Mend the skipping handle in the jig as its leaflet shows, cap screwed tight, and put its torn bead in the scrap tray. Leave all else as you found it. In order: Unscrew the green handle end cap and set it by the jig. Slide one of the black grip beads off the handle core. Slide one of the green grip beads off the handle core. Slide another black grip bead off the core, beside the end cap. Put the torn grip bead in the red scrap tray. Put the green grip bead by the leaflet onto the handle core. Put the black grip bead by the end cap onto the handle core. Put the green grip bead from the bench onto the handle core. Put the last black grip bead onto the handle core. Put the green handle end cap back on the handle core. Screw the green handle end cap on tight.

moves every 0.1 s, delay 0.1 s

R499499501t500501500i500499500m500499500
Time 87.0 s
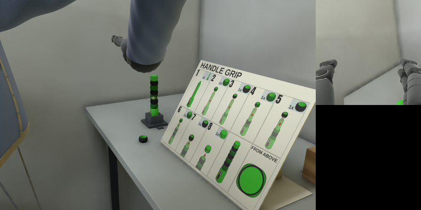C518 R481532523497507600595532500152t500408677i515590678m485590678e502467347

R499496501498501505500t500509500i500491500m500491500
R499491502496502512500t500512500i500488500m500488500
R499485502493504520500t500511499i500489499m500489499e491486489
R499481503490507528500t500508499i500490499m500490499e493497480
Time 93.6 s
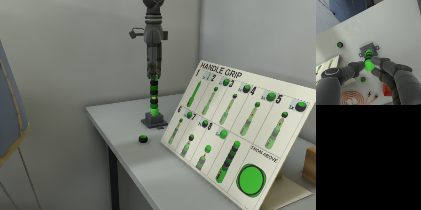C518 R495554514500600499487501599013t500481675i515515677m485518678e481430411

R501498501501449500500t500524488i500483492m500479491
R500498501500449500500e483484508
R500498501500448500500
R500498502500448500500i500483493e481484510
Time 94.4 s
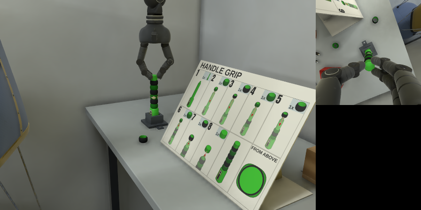C518 R496554515500600500401500488013t500481675i515515677m485518677e464415419

R498498502501447500500e478487513
R498498501501450500500
R498498500501455500500
R498498500500458500500e493497505
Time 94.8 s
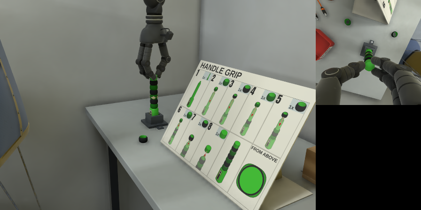C518 R495554516500600500435500424013t500481675i515515677m485518677e455410424

R498498501500459500500
R498498501501459500500e500501501
R498498501501459500500e501501500
R498498500501459500500e503501499
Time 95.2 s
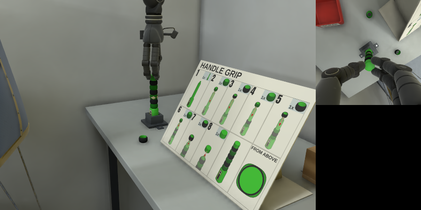C518 R495554516500600500491500400013t500481675i515515677m485518677e453409425

R498498500500459500500e502501500
R498498500500459500500e505503498
R498498500500459500500
R498498499501459500500e502501499
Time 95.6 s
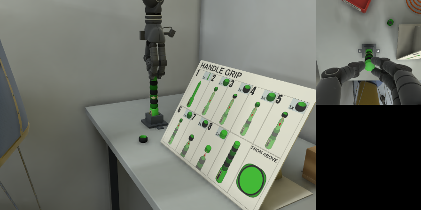C518 R495554516500600499551500414013t500481675i515515677m485518677e452409425

R497498499501459500500t500517493i500488495m500485494e505502497
R498499499500461500500t500505499i500496499m500495499e510505494
R499499500500469500500t500499500i500501500m500501500e516509492
R499499500500496501500t500498500i500502500m500502500
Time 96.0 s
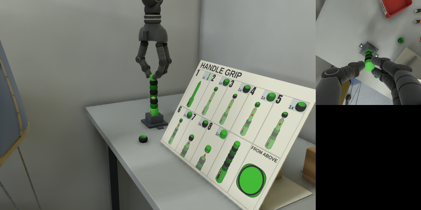C518 R494554516500600500588500453016t500480676i515516677m485519678e456410423

R499499500500524500500t500497499i500503499m500503499
R499499501500543500500t500496500i500505500m500504500
R500499501500551500500t500494500i500509500m500506500
R501499501499553500500t500496501i500507501
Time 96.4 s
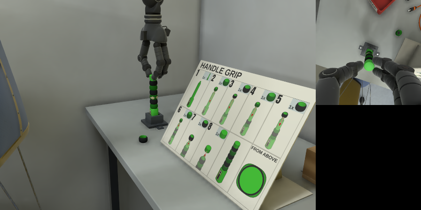C518 R495554516500600500552501415025t500475676i515522677m485524678e465416418

R500499501499553500500m500502500
R499500501499552500500
R500500501499551499500e519517495
R500499501499552499500
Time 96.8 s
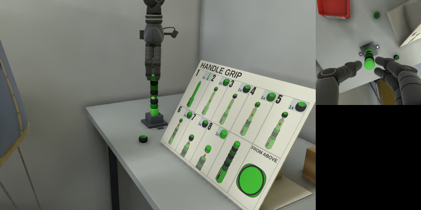C518 R495554516500600500476500403031t500473676i515526678m485526678e474423414

R500499500500552500500e518518495
R500500499500552500500
R500499499499552500500
R499499499499551500500
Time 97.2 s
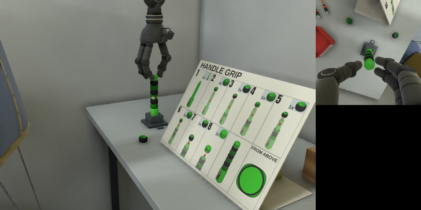C518 R496554515500600500414500448031t500473676i515526678m485526678e482431411

R499500500499549500500e514517497
R499500500499545500500e507509500
R498499500499543499500
R498498500499545499500e509512498
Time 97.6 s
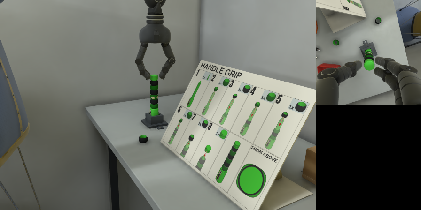C518 R496554515500600500401500515031t500473676i515526678m485526678e486436409

R498500499500548500500
R499500499500549500500e513518497
R499499500500550500500
R498499500500550500500e511517499
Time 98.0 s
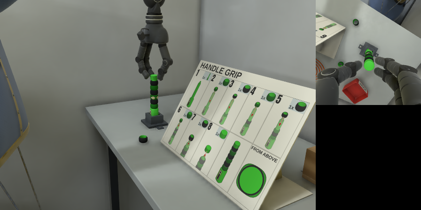C518 R496554515500600500437500578030t500473676i515526678m485526678e491443408

R497500500499550500500
R497499500499549500500
R497499501500549500500e509516500
R498499501500548500500
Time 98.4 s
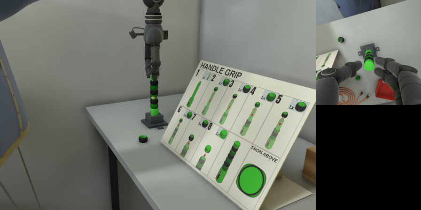C518 R495554514500600500506500600030t500473676i515526678m485526678e495450407

R498499501500547500500t500504500i500496500m500496500
R498500501500545500500e506513502
R498500501499543500500t500504500i500496500m500496500e498497502
R497499501499534500500t500504500i500496500m500496500e495491502
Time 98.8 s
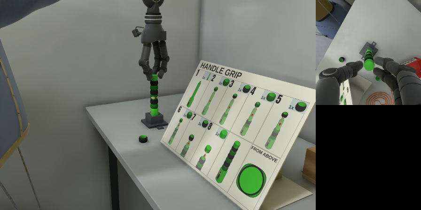C518 R495554514500600500568500573023t500477676i515522678m485522678e497453407

R497498501500518500500t500504500i500496500m500496500
Rt500504500i500496500m500496500
Rt500499500i500496500m500501500
Rt500504498i500498499m500497499
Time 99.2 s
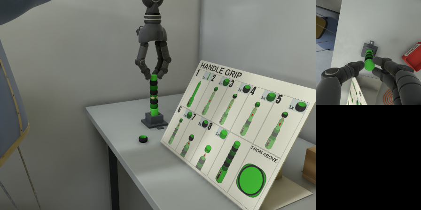C518 R494554514500600500579500562019t500479677i515519678m485520678e497452407

R499499501t500515494i500490496m500489496
R499499501500485500500t500523490i500485494m500483494
R500499500500465500500t500518493i500487495m500486495e494489501
R500499500500453500500t500519492i500485494m500485494
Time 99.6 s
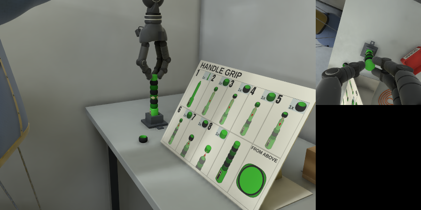C518 R495554514500600500561500579014t500482676i515518677m485519677e495450407

R500498500500450500500t500521490i500483493m500483493
R500498500500450500500t500523489i500481492m500481492e491485500
R500499500501450500500
R500498500501450500500m500482493e489484501
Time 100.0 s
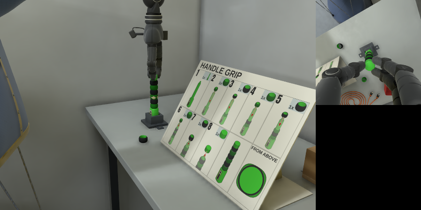C518 R495554514500600500491500600014t500482675i515518677m485518677e491443408

R500498501500451500500
R500498501500451500500
R500499501500450500500e488484504
R500498501500450500500
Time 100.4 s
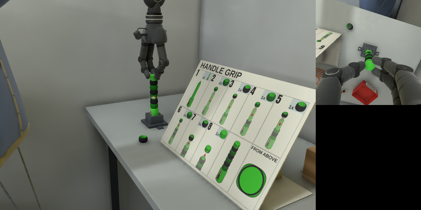C518 R496554515500600500426500567014t500482675i515518677m485518677e486436409

R499498502501450500500
R499499502501450500500e486484505
R499499501500449500500
R499498501500448500500
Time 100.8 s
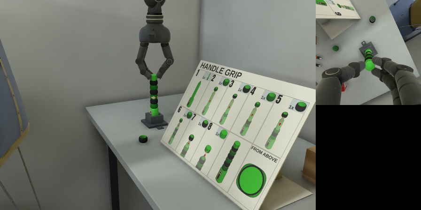C518 R496554515500600499400500497014t500482675i515518677m485518677e479428412

R499498502501448500500e483484507
R498499502501448500500
R498498501501448500500
R498498501501448500500e481484508
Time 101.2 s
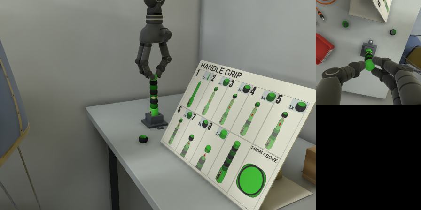C518 R495554516500600500431500428014t500482675i515518677m485518677e471421416

R498499501501447500500
R497499501501447500500
R498498500500446500500e478486511
R498498499500446500500
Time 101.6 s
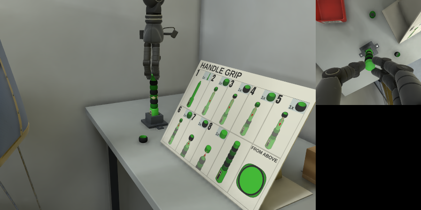C518 R495554516500600499504499400014t500482675i515518677m485518677e461413420

R497499500501448500500e478487511
R498499500501453500500
R499498499501458500500e490495506
R499498499500460501500t500511496i500490497m500491497e505502497
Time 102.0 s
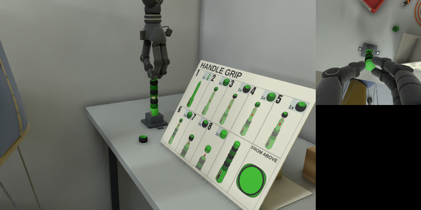C518 R494554516501600500569499427014t500482675i515518677m485518677e452408425

R499499499500462501500t500501500i500499500m500499500
R499499500500480500500t500499500i500501500m500501500
R498499501500511500500t500498500i500503500m500503500
R499499501500536500500t500497499i500504499m500504499
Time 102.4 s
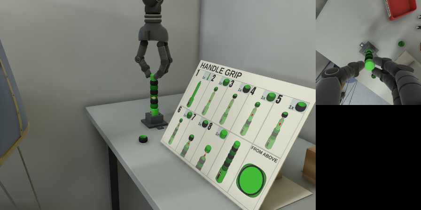C518 R494554516500600500584500446019t500479676i515520678m485521678e454409424

R501499501500549500500t500495500i500505500m500505500
R500499501500553500500t500495500i500505500m500505500
R500499501500554499500t500496501m500503501
R499499501499554499500i500502501
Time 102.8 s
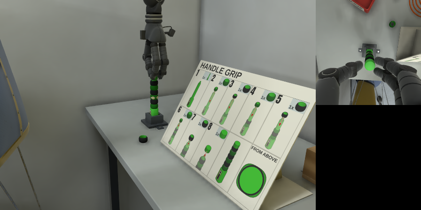C518 R495554516500600500523500403029t500474676i515525677m485526678e465415418

R499499500499553500500e521517493
R500500500500552500500t500499500
R500500500500552500500
R500499500499552500500
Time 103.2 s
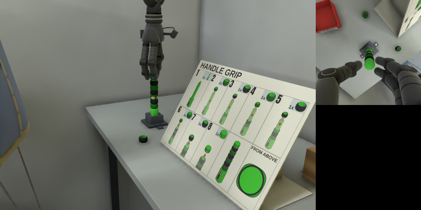C518 R495554516500600501447500415031t500473676i515526678m485526678e474423413

R500499500499552500500e517518497
R499499500499552500500
R499499500499551499500
R499500499499550500500e516518496
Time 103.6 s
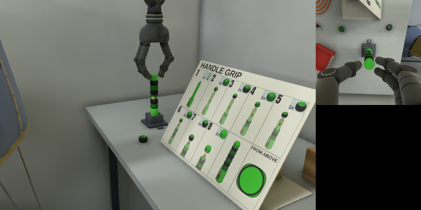C518 R496554515500600500403500477031t500472676i515526678m485526678e482431411

R499500499500550500500
R499499499499550500500
R498500499499550500500e513518499
R498499500499549500500
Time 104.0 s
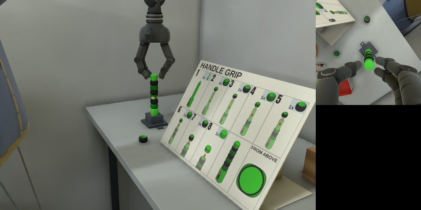C518 R496554515500600500413500550031t500472676i515526678m485526678e488438409

R498499500500549500500
R498499500500550500500e511517498
R498499500499550500500
R497499500499549500500
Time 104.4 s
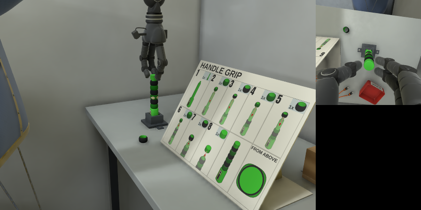C518 R495554514500600500470500595031t500472676i515526678m485526678e493445407

R498500501499549500500e510516500
R498500501500549500500
R497499501500547499500t500505500i500495500m500495500
R497499501499545500500e507514501
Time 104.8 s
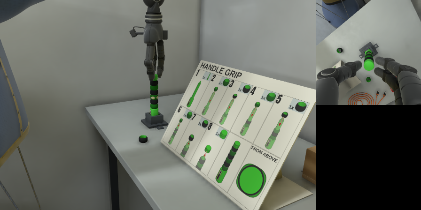C518 R495554514500600500541500591029t500473676i515525678m485525678e497452407

R498499501499543500500i500494500m500495500
R498500502500536500500t500505500i500494500m500495500e500502502
R498500501500520500500i500494500m500495500
Rt500499500i500494500m500494500
